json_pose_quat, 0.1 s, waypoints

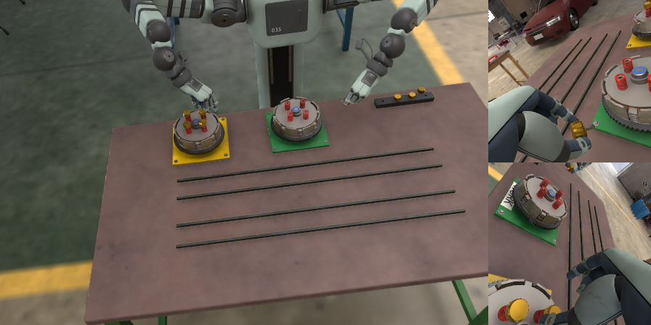R 434 -304 158, -1 0 -100, 50 87 0, 35, tips 12 6 105, 12 72 106, 5 36 62, -9 34 55. L 463 138 138, -16 -34 -93, -82 57 -7, 10, tips 13 -23 104, 14 -53 105, 6 -38 53, -8 -35 47. Base. Camera 1397 -192 1052, -63 -1 -78, 9 99 -9
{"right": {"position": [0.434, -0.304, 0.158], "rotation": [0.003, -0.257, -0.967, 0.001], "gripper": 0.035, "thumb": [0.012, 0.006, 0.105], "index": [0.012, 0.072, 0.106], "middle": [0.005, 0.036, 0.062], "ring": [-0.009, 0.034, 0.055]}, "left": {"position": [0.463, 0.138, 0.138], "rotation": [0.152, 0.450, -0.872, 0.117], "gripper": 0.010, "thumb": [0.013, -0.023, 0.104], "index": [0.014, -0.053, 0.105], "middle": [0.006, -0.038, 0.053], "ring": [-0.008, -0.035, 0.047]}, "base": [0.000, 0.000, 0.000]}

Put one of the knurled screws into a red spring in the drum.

{"right": {"middle": [0.005, 0.036, 0.061], "ring": [-0.009, 0.034, 0.054]}, "left": {"position": [0.461, 0.125, 0.143], "rotation": [0.114, 0.442, -0.884, 0.099], "gripper": 0.000, "thumb": [0.014, -0.039, 0.099], "index": [0.016, -0.038, 0.099], "ring": [-0.008, -0.035, 0.048]}}
